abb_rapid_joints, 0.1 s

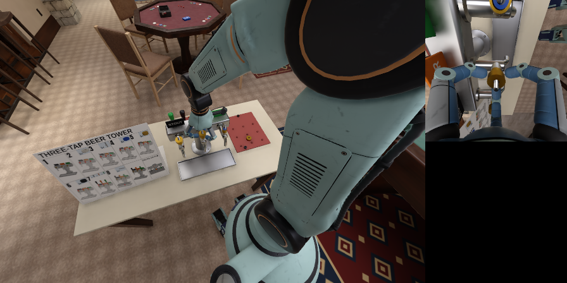R joints -7 4 123 -1 45 -133, 354 46 240, 0 1 -100, -77 64 0, 34, tips 0 -25 132, 22 12 133, -21 13 132. Torso joints 267. Base. Camera 33 176 741, 46 -26 -85, -49 -87 0
MoveAbsJ [-7.1,3.7,123.4,-1.0,44.6,-132.8], vmax, fine, tool0;
g_MoveTo 34.3;
Set_thumb [0.0,-25.3,132.1];
Set_index [21.9,12.4,132.5];
Set_middle [-21.4,12.8,132.3];
Set_torso [267.0];
Set_base [0.0,0.0,0.0];

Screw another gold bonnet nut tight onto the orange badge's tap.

MoveAbsJ [-7.2,3.6,123.5,-1.2,44.5,-159.5], vmax, fine, tool0;
g_MoveTo 24.9;
Set_thumb [0.0,-20.4,132.1];
Set_index [18.0,10.5,132.6];
Set_middle [-17.5,9.9,132.3];
